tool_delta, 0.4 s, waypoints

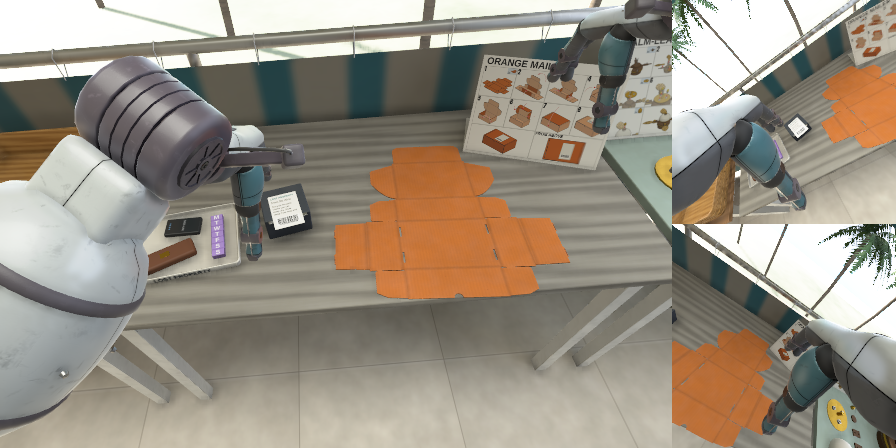R 375 361 541, 0 100 0, -7 0 100, 119, tips 21 -14 152, 30 130 154, 6 130 155. L -131 398 356, 0 100 0, 7 0 -100, 119, tips 21 14 152, 30 -130 154, 6 -130 154. Base. Camera 1590, -3 78 63, 100 4 0

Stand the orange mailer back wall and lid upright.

R487509538502500501493t500506501i500493501m500493500 L516473530500500500493t500494501i500507501m500507500 B500500500
